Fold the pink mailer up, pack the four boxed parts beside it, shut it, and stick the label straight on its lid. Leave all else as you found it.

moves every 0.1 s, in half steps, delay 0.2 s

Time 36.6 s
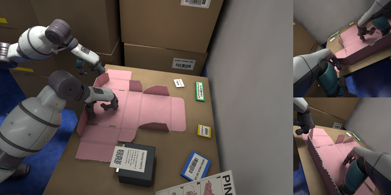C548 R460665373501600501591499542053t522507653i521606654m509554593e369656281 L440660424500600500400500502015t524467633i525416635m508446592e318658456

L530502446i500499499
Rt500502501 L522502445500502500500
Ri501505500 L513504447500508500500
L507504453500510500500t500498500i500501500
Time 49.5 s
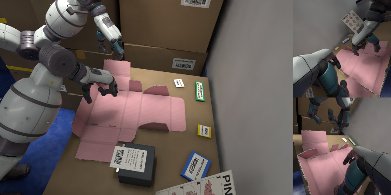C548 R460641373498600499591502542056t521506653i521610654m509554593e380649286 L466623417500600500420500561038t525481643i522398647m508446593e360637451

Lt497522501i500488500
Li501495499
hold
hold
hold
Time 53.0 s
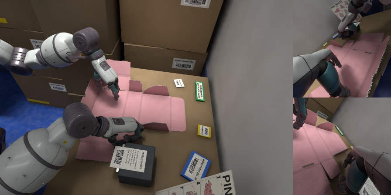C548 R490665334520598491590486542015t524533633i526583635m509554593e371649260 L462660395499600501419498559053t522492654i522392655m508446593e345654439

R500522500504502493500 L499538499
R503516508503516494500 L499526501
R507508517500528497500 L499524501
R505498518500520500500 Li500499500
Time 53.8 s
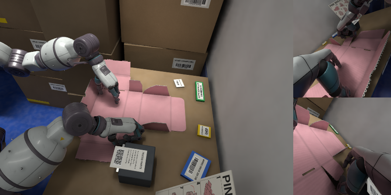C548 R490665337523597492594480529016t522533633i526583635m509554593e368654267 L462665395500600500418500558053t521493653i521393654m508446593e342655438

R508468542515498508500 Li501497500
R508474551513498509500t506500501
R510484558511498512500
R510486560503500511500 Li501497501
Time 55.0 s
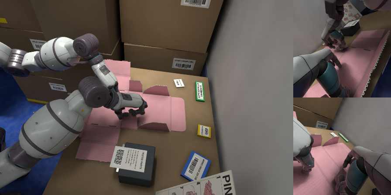C548 R492664365509600504594490532015t526533633i526583635m509554593e379650287 L462665395501600499418501558053t522492652i521393655m508446593e342656438

R504518498
R501468484t499499501 Li500496500
R497420468500498500500t499499501
R492398452
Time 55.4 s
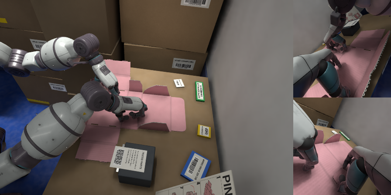C548 R492666365509599504594490532016t525533633i526583635m509554593e378651286 L462665395500600500418500558053t522492653i522393654m508446593e342656438

R479406446500498500500 Li500495500
R444436455500506497500 Lt499501500
R409468470500516494500
R387492482500522494500
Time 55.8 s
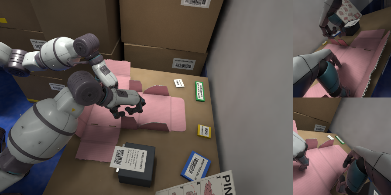C548 R485647355512599504594488532016t524532634i526583635m509554593e378649278 L462665395500600500418500558053t522492653i521393654m508446593e342655438

R383502487500526494500
R382508488500526494500e424544486
R380508490498526496500e426538490
R380506490498526496500e423536496 Li500495500
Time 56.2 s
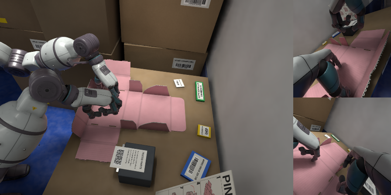C548 R461645352518598503597482515016t524532634i526583635m509554593e362659274 L462665395500600500418500558052t522492653i521392654m508446593e342656438

R382506491500526494500e424536501
R382508491498526493500e422534503 Li500494500
R383514489497526495500e421530504
R399536490499524499500e418524502
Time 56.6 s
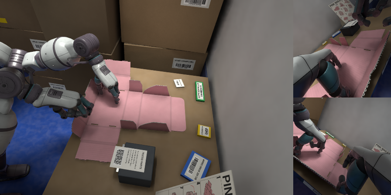C548 R436646349524597500597476497016t524532634i526583635m509554593e345667273 L462665395500600500418500558052t521492653i521392655m508446593e342656438

R422562492499520504500e418522496
R454572494499514507500e436514494
R484564497499508507500e460506494 Lt499502500
R500538497
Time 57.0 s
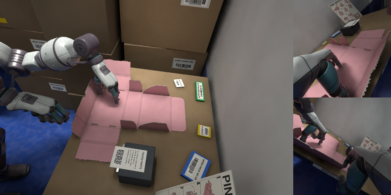C548 R418656347523597497596476483016t524532634i526583635m509554593e328672272 L461665395500600500418500558052t521492653i521392655m508446593e342656438

R503516500
Lt498502500
hold
hold
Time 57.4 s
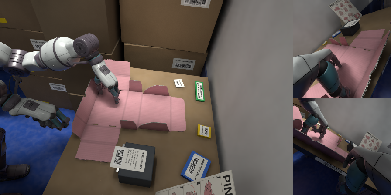C548 R418661347521598496596478482016t524532634i526583635m509554593e326672271 L462665395500600500418500558052t521492653i521392655m508446593e342655438

R503502500
Li500493499
R506504500
Lt499503499
Lt499503499
hold
Li500496501
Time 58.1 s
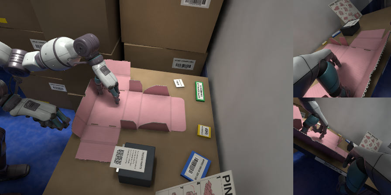C548 R418661347521598496596478482016t524532634i526583635m509554593e326672271 L462665395500600500418500558054t521493653i521390654m508446593e342655438

R506504500500500503500
R511504499
R521504500500502506500 Li500497500
R535502499502504510500 Lt500495501i500501500m500500499
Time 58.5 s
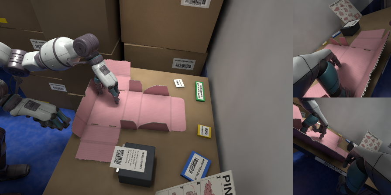C548 R419661347520598496596479482016t524532634i526583635m509554593e326672272 L461665395501600500418501558055t521494653i521390655m508446593e342656438

R548502500 Lt501487501i501509500m500500496
R554502503502496504500e540492509 Lt501480500i501516500
R560504508500492503500e545490503 Lt501479499i501517500m500500496
R560502514502490504500i500501500e546488509 Lt501485499m500500496
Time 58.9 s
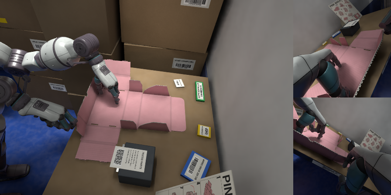C548 R427661347516599497597484481016t524532634i526583635m509554593e333671275 L462665395500600500419500558050t521489653i521392655m508446590e343655438

R557502524500494506500e544490523 Lt501497500i502511500m500500496
R550500537500498506500e545492540 Lt500505501i501506500m500500496
R541500547502500507500e542492551 Lt500507501i501504500m500500496
R534500552502500507500e540492552 Lt500509501i501502500m500500496
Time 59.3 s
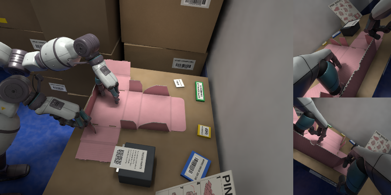C548 R438661351513599498598487485016t524532634i526583635m509554593e343669280 L462665395501600500419501558037t522478653i521396655m509446585e343655438

R526500552502496507500 Lt500510501i501501500m500499498
R517500550502490507500i500500501e537488528 Lt500511500i501500500m500500501
R509498543500490506500t500501499i500500501e535486512 Lt500511500i501499500m500500504
R506494535499492504500t501509497i501492497m500500498e529488513 Lt500511500i500499500m500501504
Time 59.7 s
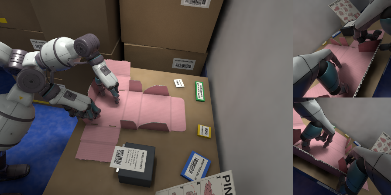C548 R443661362507600499599493487017t524532634i525584635m509554593e350667289 L462665395500600500418500558039t522480653i521395655m509445582e343655438

R501494525t502517493i503485493m500499496 Lm500500504
R502496513501498501500t503522491i504482491 Li500499500m500500503
Rt502516493i502489495m500500496 Lm500500503
Rt502516494i501493498m500500496 Lm500500503
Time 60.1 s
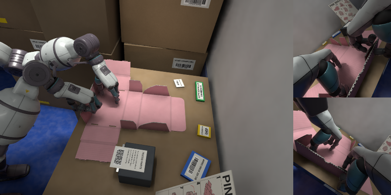C548 R443660367505600499599495491000t524542630i528570629m508554590e354665292 L462665395500600500418500558044t522484653i521394654m508446587e343655438

R507502501t502512495i500495499m500500497
R511502499t501500500i499505502m500499501e516492488
R515494498t500486501i497516504m500499505e531482474 Lt499506500m500500501
R521482492499500499500t500483503i497520505e538478472
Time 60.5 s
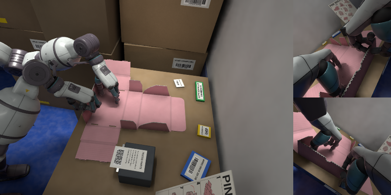C548 R444659367505600500599495491000t524544631i528571631m509555587e356665291 L462665395500600500418500558046t522486653i521393654m508446590e343655438

R519462479498502496500t500485503i498517503m500500503e531482480
R509438465500508494500t500489502i499507501m500501502e525486484
R501438442500518492500t500493499i500501499e512492481
R491470420498530493500t500498498e481510485
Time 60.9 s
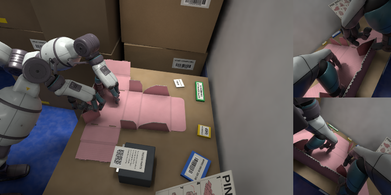C548 R447651363508600499599492489028t524524635i525592636m509554592e362661286 L462665395500600500418500558047t522487653i521394654m508446591e343655438

R485500406497538497500t500503499i500499500e461520484
R483512402497540497500t500504500
R485518400497540497500
R486524402497540500500e451522489
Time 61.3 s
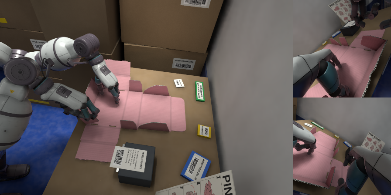C548 R444647344512599497593487465028t524524633i525591635m509555593e356664282 L462665395500600500418500558047t522487653i521394654m508446591e343655438

R488538406500534508500e444526503
R490556416507522517500e445522496
R496562429510512519500
R500556449508506518500
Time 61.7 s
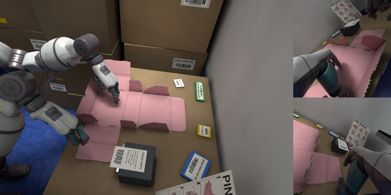C548 R441654325506600497583493445027t524525633i525591635m508555593e345668280 L462665395500600500418500558047t522487653i521394654m508446591e343655438

R500538470505502512500
R499518489503500505500
R501506499
hold
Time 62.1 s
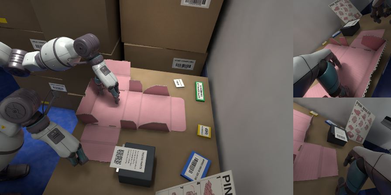C548 R440662317497600502582504443027t524525633i525591635m508555593e340670278 L462665395500600500418500558047t522487653i521394654m508446591e343655438

hold
R503526500502500504500
R504548498505500507500
R503548500503500505500
R503530503
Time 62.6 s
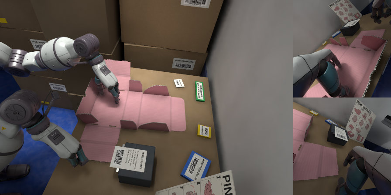C548 R440666317495600503582506443027t524525633i525591635m509555593e338670278 L462665395500600500418500558047t522487653i521394654m508446591e343655438

R503514508
R502506513
R503506521e507498507
R504506525
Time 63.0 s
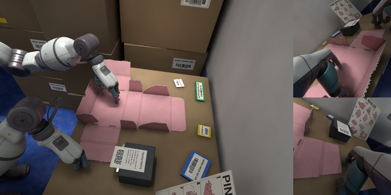C548 R440670318494600504582507443027t524525633i525591635m508555593e337671279 L462665395500600500418500558047t522487653i521394654m508446591e343655438

R504506517
R503506511
R505506510
Ri500498501
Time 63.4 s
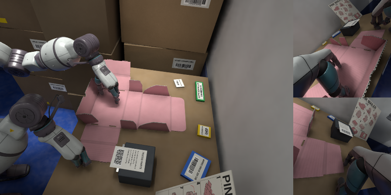C548 R440670320495600504581507442028t524525633i524592635m509555593e338671280 L462665395500600500418500558047t521487653i521394654m508446591e343655438

Ri500497501
R505500507
R504496504
R506490505i501496499
R505482507
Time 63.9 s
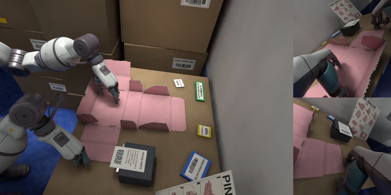C548 R440670320494600504581507442028t524525633i524593636m508555593e338671280 L462665395500600500418500558047t521488653i521394654m508446591e342655438

R503474511497498497500i501496498
R504468517494498495500
R504462525494498492500i501496498
R505458537494498492500i501496498
